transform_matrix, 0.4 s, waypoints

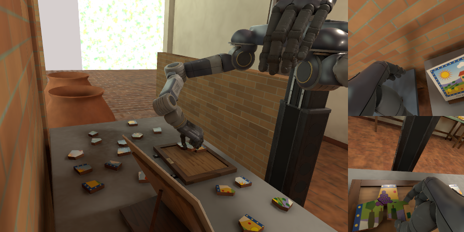R 339 -75 51, -11 -29 -95, -94 34 0, 23, tips 15 20 124, 16 70 125, 6 45 63, -10 43 56, -22 41 51. L 402 411 443, 0 0 -100, -87 -50 0, 96, tips 15 12 123, 21 -106 124, 4 -106 125, -13 -107 122, -28 -104 102. Base. Camera 696 745 475, -30 -90 -32, -95 30 6
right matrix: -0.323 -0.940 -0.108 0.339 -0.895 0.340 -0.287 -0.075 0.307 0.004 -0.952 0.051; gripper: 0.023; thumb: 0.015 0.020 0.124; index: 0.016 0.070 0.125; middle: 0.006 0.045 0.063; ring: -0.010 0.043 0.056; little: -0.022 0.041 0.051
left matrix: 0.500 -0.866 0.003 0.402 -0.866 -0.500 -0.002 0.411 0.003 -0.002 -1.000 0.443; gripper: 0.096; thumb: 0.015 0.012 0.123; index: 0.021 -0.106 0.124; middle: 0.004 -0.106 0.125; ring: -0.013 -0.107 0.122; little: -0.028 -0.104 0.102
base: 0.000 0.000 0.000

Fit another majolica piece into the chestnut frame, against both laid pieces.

right matrix: -0.324 -0.940 -0.108 0.340 -0.895 0.341 -0.287 -0.076 0.307 0.004 -0.952 0.051; gripper: 0.008; thumb: 0.016 0.034 0.121; index: 0.017 0.056 0.122; middle: 0.006 0.044 0.063; ring: -0.011 0.043 0.056; little: -0.021 0.041 0.051
base: 0.000 -0.001 0.000
